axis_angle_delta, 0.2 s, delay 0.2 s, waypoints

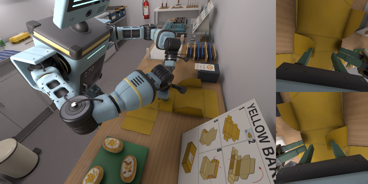R 582 -57 67, 5 49 -87, 4 -87 -49, 57. L 580 44 70, 6 -50 -87, -1 -87 50, 64. Base. Camera 645 -554 533, -31 68 -67, 94 33 -9

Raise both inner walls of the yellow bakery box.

right position: -5.0 -5.8 3.9; rotation: -0.98 0.20 -0.07 7.6; gripper: 10.0
left position: -5.1 5.8 4.0; rotation: 0.98 0.18 0.00 7.5; gripper: 10.0
base: -0.1 0.0 0.0
